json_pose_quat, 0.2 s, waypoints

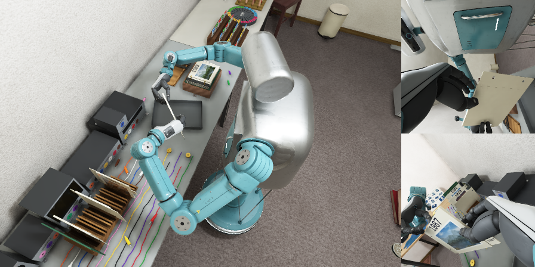R 462 -75 282, -64 73 -24, 77 58 -26, 0, tips 15 37 124, 25 52 125, 6 53 124. L 378 52 318, 21 -82 -54, 81 45 -37, 19, tips 15 -30 125, 23 -64 125, 6 -64 125. Base. Camera 180 608 1110, 8 -55 -83, -97 -23 5
{"right": {"position": [0.462, -0.075, 0.282], "rotation": [0.590, -0.421, -0.666, -0.175], "gripper": 0.000, "thumb": [0.015, 0.037, 0.124], "index": [0.025, 0.052, 0.125], "middle": [0.006, 0.053, 0.124]}, "left": {"position": [0.378, 0.052, 0.318], "rotation": [0.306, 0.369, 0.795, -0.372], "gripper": 0.019, "thumb": [0.015, -0.030, 0.125], "index": [0.023, -0.064, 0.125], "middle": [0.006, -0.064, 0.125]}, "base": [0.000, 0.000, 0.000]}

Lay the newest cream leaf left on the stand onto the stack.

{"right": {"position": [0.462, -0.080, 0.280], "rotation": [0.598, -0.430, -0.655, -0.171], "thumb": [0.017, 0.052, 0.118], "index": [0.022, 0.044, 0.122], "middle": [0.006, 0.048, 0.122]}, "left": {"position": [0.374, 0.069, 0.329], "rotation": [0.305, 0.369, 0.795, -0.371], "thumb": [0.015, -0.031, 0.125], "middle": [0.007, -0.063, 0.125]}}
